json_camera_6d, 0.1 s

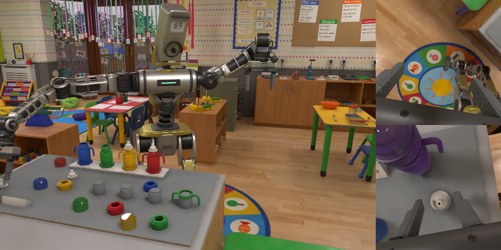R -741 204 1174, -8 99 -10, -98 -6 19, 50. L 329 -172 1360, 0 96 27, -98 6 -20, 110. Base. Camera 571, 0 -96 -27
{"right": {"position": [-0.741, 0.204, 1.174], "rotation": [-0.185, -0.114, -0.976, -0.980, -0.057, 0.193], "gripper": 0.050}, "left": {"position": [0.329, -0.172, 1.360], "rotation": [0.212, 0.264, -0.941, -0.977, 0.055, -0.204], "gripper": 0.110}, "base": [0.000, 0.000, 0.000]}

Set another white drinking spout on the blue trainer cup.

{"right": {"position": [-0.741, 0.225, 1.180], "rotation": [-0.185, -0.115, -0.976, -0.980, -0.057, 0.193], "gripper": 0.050}, "left": {"position": [0.329, -0.172, 1.360], "rotation": [0.212, 0.264, -0.941, -0.977, 0.055, -0.204], "gripper": 0.110}, "base": [0.000, 0.000, 0.000]}
